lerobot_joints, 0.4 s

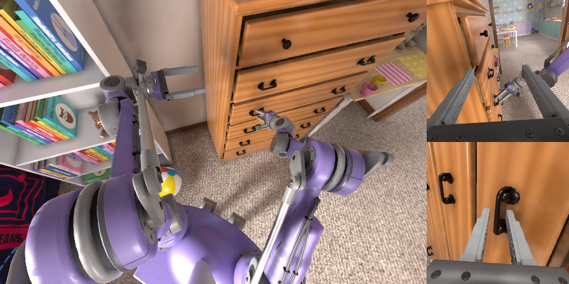R joints -11 44 139 36 44 37, 611 58 69, 54 54 -64, 45 46 77, 26. L joints 50 -10 114 92 96 82, 350 260 450, 70 -71 -7, -72 -70 -4, 80. Torso joints 284. Camera 13 29 832, 39 20 -90, 47 -89 0
{"right_j1.pos": -11.1, "right_j2.pos": 44.2, "right_j3.pos": 138.8, "right_j4.pos": 36.3, "right_j5.pos": 44.2, "right_j6.pos": 37.5, "right_grip.pos": 33, "left_j1.pos": 50.4, "left_j2.pos": -10.3, "left_j3.pos": 113.9, "left_j4.pos": 91.5, "left_j5.pos": 96.0, "left_j6.pos": 82.1, "left_grip.pos": 100, "t1.pos": 284.4}

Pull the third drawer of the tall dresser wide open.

{"right_j1.pos": -11.2, "right_j2.pos": 44.7, "right_j3.pos": 138.8, "right_j4.pos": 36.2, "right_j5.pos": 44.1, "right_j6.pos": 37.6, "right_grip.pos": 0, "left_j1.pos": 50.4, "left_j2.pos": -10.3, "left_j3.pos": 113.9, "left_j4.pos": 91.5, "left_j5.pos": 96.0, "left_j6.pos": 82.1, "left_grip.pos": 100, "t1.pos": 284.5}
